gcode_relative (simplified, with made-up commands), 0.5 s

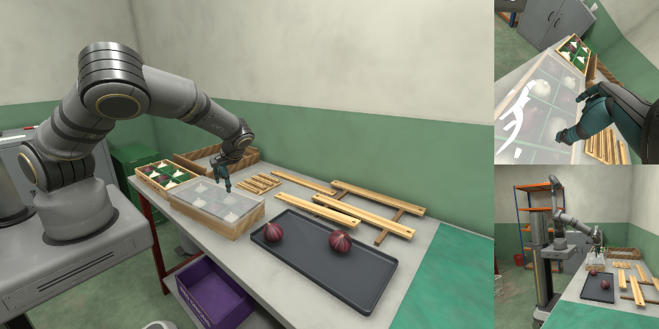R 430 -45 860, 1 0 -100, 18 98 0, 43, tips 13 1 105, 13 78 105, 5 36 62. Base. Camera 43 -596 1204, 62 69 -38, 73 -68 -4

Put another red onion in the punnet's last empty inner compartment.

G91 G1 X3.4 Y-114.8 Z-1.5 A0.4 B-0.1 C-20.4 S42.8
